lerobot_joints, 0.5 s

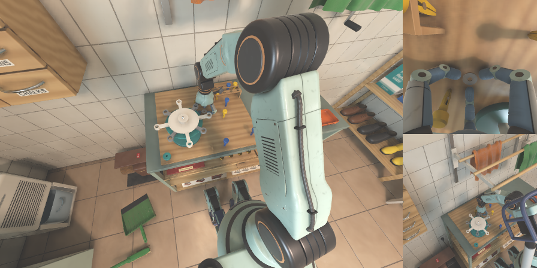R joints -6 29 92 -2 47 -153, 515 59 12, 1 0 -100, -94 33 -1, 36, tips 0 -26 133, 23 13 132, -23 13 132. Torso joints 124. Base. Camera 53 194 596, 48 -12 -87, -25 -97 0
{"j1.pos": -6.5, "j2.pos": 28.6, "j3.pos": 92.2, "j4.pos": -2.0, "j5.pos": 47.0, "j6.pos": -153.1, "grip.pos": 26, "thumb_x.pos": 0.0, "thumb_y.pos": -26.3, "thumb_z.pos": 132.6, "index_x.pos": 22.6, "index_y.pos": 13.1, "index_z.pos": 132.5, "middle_x.pos": -22.9, "middle_y.pos": 12.8, "middle_z.pos": 132.4, "t1.pos": 124.0, "forward.pos": 0.0, "left.pos": 0.0, "turn_left.pos": 0.0}

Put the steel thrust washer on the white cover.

{"j1.pos": -6.5, "j2.pos": 28.6, "j3.pos": 92.2, "j4.pos": -2.0, "j5.pos": 46.9, "j6.pos": -153.1, "grip.pos": 15, "thumb_x.pos": 0.0, "thumb_y.pos": -19.5, "thumb_z.pos": 132.7, "index_x.pos": 15.3, "index_y.pos": 8.4, "index_z.pos": 132.4, "middle_x.pos": -15.6, "middle_y.pos": 9.1, "middle_z.pos": 132.4, "t1.pos": 124.0, "forward.pos": -0.1, "left.pos": 0.0, "turn_left.pos": 0.0}
